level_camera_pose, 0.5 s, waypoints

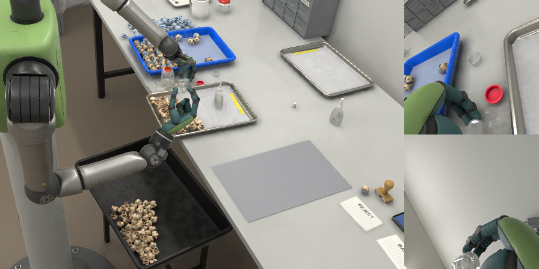R 19 917 1251, -11 -87 49, 97 1 24, 24, tips 15 26 125, 24 65 125, 6 66 126, -10 43 56, -22 42 51. L 36 1218 1741, 0 100 1, -65 0 -76, 21, tips 15 -28 124, 24 -63 125, 7 -65 126, -10 -43 56, -22 -42 51. Camera 1233, 5 65 75, 100 -8 0
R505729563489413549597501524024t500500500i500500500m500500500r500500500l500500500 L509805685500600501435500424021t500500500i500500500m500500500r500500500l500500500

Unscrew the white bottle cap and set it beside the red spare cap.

R505729563489413549597501524009t501517495i498492498m500490496r500499500 L509804685500600501435500424008l500501500
